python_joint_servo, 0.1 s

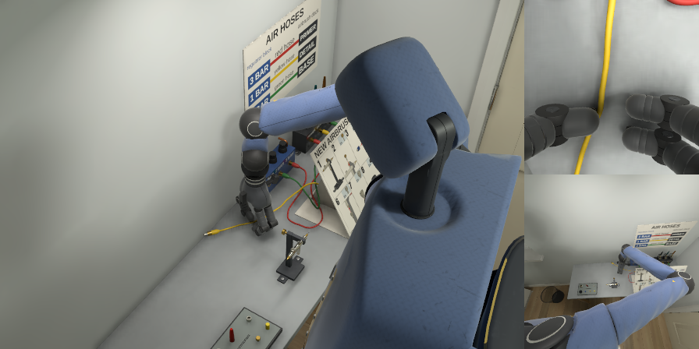R joints 34 70 -58 103 -70 -20 -39, 565 -549 6, 1 2 -100, -88 47 0, 20, tips 0 -22 158, 15 21 160, -15 20 160. Torso joints 870. Base. Camera -10 582 1391, 32 -66 -68, -90 -43 -1
arm.servo_j([0.591, 1.227, -1.017, 1.789, -1.225, -0.354, -0.677])
arm.gripper.move(0.020)
arm.move_thumb(0.000, -0.022, 0.158)
arm.move_index(0.015, 0.021, 0.160)
arm.move_middle(-0.015, 0.020, 0.160)
torso.move(0.870)
base.move(0.000, 0.000, 0.000)

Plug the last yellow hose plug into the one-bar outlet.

arm.servo_j([0.592, 1.227, -1.017, 1.789, -1.226, -0.353, -0.676])
arm.move_thumb(0.000, -0.022, 0.159)
arm.move_index(0.015, 0.020, 0.160)
